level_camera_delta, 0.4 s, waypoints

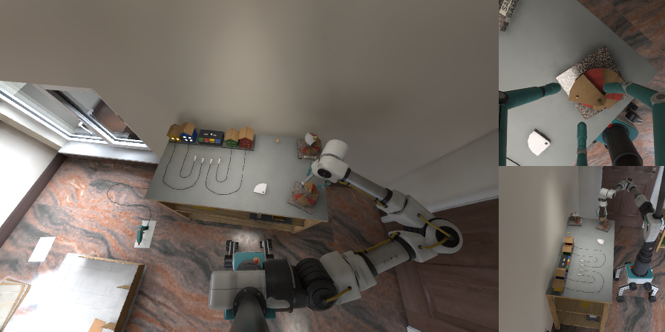R 311 811 327, 0 100 0, 0 0 -100, 73, tips 0 -43 200, 37 22 200, -37 22 200. Base. Camera 965, 0 89 46, 100 1 0

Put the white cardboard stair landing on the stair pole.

R409494507500557500501t500500500i501500500m500500500 B500500500
